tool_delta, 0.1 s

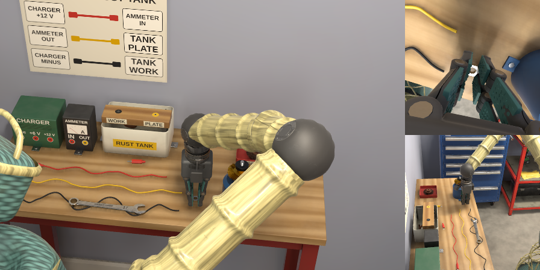R 20 1291 1326, 0 100 1, 100 0 -1, 13. Camera 2111, 2 63 78, 100 -3 0

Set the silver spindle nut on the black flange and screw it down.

R501503466500499458487
